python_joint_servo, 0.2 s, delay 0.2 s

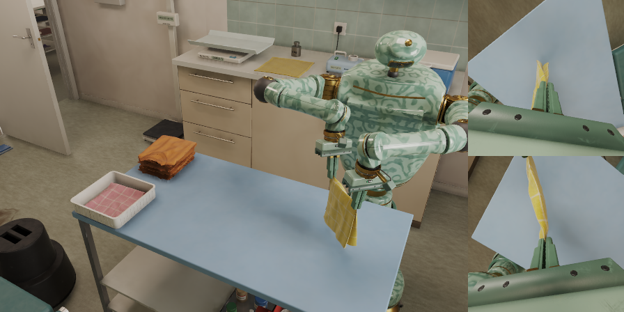R joints 113 33 -94 114 -118 95 7, 464 -80 223, 22 12 -97, 72 -69 7, 3. L joints 110 9 -97 62 -108 105 64, 581 33 220, 0 -9 -100, 71 -70 6, 2. Torso joints 301. Base. Camera 1611 196 1001, -74 -42 -52, -49 87 -2
right.servo_j([1.972, 0.570, -1.644, 1.993, -2.055, 1.661, 0.122])
right.gripper.move(0.003)
left.servo_j([1.921, 0.156, -1.695, 1.078, -1.877, 1.827, 1.125])
left.gripper.move(0.002)
torso.move(0.301)
base.move(0.000, 0.000, 0.000)

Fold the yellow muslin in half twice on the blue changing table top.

right.servo_j([1.979, 0.575, -1.675, 1.900, -2.017, 1.614, -0.172])
right.gripper.move(0.000)
left.servo_j([1.908, 0.219, -1.665, 1.170, -1.915, 1.783, 1.386])
left.gripper.move(0.000)
